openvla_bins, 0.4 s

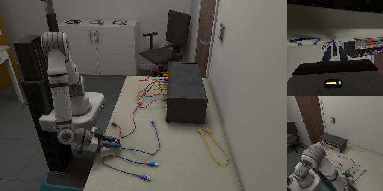R -120 217 1027, 91 24 33, -18 -50 85, 26. Base. Camera 745, -1 -86 -51

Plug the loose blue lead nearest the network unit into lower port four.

125 124 125 128 128 128 80 128 128 128
